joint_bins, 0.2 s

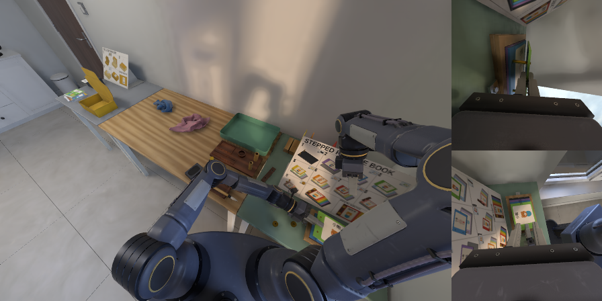R joints -25 15 -43 100 -33 89 115, 306 -405 1049, -48 -29 -83, -78 57 26, 24. L joints -16 109 46 66 27 34 -39, 252 -390 809, -50 -86 -14, -6 -12 99, 3. Torso joints 509. Base. Head 4 50. Camera 50 3 1518, 64 5 -77, 7 -100 0

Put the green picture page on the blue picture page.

130 132 128 123 130 128 125 56 128 128 128 128 128 128 129 31 128 128 128 128 128 128
